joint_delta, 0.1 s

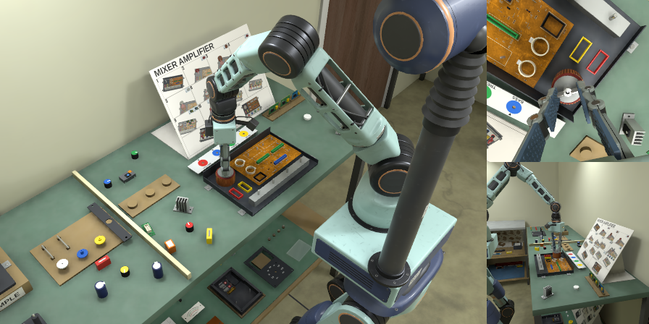R joints -39 39 -37 110 33 43 112, 487 76 918, 0 0 -100, -77 64 0, 32. Torso joints 397. Base. Camera -274 790 1904, 51 -53 -68, -72 -70 1

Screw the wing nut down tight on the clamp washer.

R449522436505557518730468 B500500500
